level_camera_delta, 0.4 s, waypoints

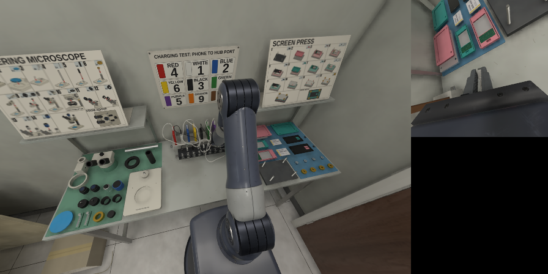R 203 676 511, 63 72 28, 11 28 -95, 11. Base. Head -12 48. Camera 762, 0 74 67, 100 0 0

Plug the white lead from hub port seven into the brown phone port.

R484461501510528541489 B500500500 E500500
